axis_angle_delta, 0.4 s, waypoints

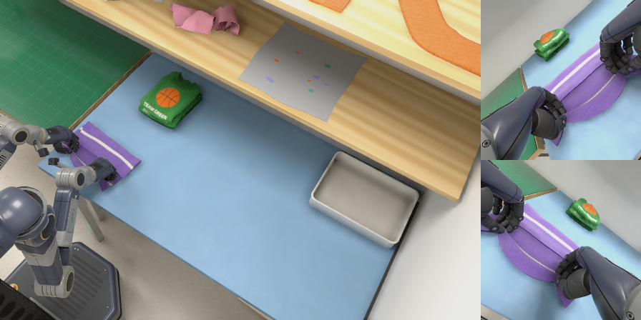R 387 -62 815, 2 9 -100, 100 5 2, 0, tips 17 45 120, 21 61 124, 4 57 123, -13 58 121, -28 60 109. L 405 103 815, 1 -9 -100, -97 23 -3, 0, tips 17 -45 120, 21 -61 124, 4 -59 123, -12 -60 121, -27 -62 110. Base. Camera -28 -826 2224, 46 24 -86, 54 -84 6

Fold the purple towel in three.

right position: 0.4 0.0 -0.3; rotation: 0.01 0.97 -0.23 0.3; thumb: 0.3 2.3 -1.2; index: -0.1 -1.9 -0.6; middle: 0.0 -0.7 -0.2; ring: 0.0 -0.4 0.0; little: 0.0 -0.4 0.0
left position: 0.4 -0.1 -0.2; rotation: 0.38 0.93 -0.03 1.0; thumb: 0.3 -2.4 -1.2; index: -0.1 2.0 -0.7; middle: 0.1 0.6 -0.2; ring: 0.0 0.3 0.0; little: 0.0 0.3 0.0
base: 0.0 0.0 0.0
